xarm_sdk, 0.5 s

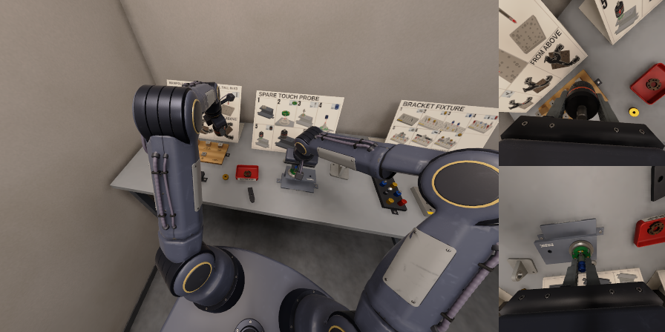R 531 9 122, 34 5 -94, -16 99 0, 13. L 575 389 181, 33 13 -94, -53 -80 -29, 52. Base. Camera 45 29 666, 59 23 -77, 37 -93 0
right.set_servo_cartesian([530.8, 9.1, 122.5, -179.8, 19.8, -170.8])
right.set_gripper_position(101)
left.set_servo_cartesian([574.7, 388.7, 181.1, -162.5, -11.4, -37.1])
left.set_gripper_position(402)
base.move(0.0, 0.0, 0.0)

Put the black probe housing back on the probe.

right.set_servo_cartesian([530.8, 9.4, 119.1, -179.8, 19.8, -170.8])
right.set_gripper_position(325)
left.set_servo_cartesian([574.7, 388.7, 181.4, -162.5, -11.4, -37.1])
left.set_gripper_position(321)
